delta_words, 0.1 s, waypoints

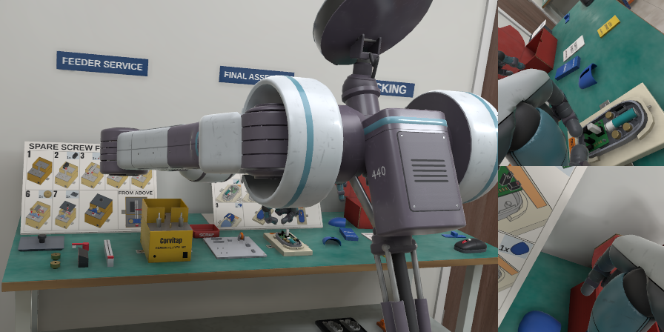R 393 441 1900, 20 98 -3, 14 0 99, 40, tips 21 16 153, 21 100 155, 9 54 93. L 140 489 1605, -5 98 20, -89 5 -45, 3, tips 24 -41 133, 27 -75 136, 9 -54 93. Base. Camera 563, 2 19 98, 100 -9 0

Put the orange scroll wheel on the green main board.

R right 0 ccw 1 tipright 1 close 1t500501500i500499500m500500499 L left 55 near 1 tipnear 1 tipright 1 close 1t500500500i500500500m500500500 B500499500
